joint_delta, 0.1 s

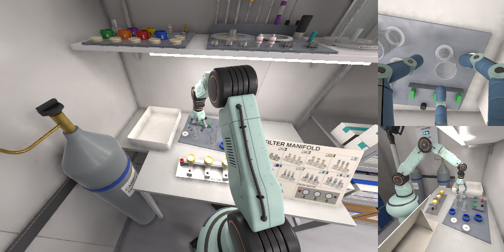R joints 17 38 85 2 53 -43, 543 -169 134, -1 0 -100, 91 42 0, 60, tips 0 -38 147, 33 19 147, -33 19 146. Torso joints 318. Base. Camera 41 170 724, 63 -35 -69, -48 -87 0

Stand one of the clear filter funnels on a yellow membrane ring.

R500529458500507500501t500500500i500500500m500501500 B500500500
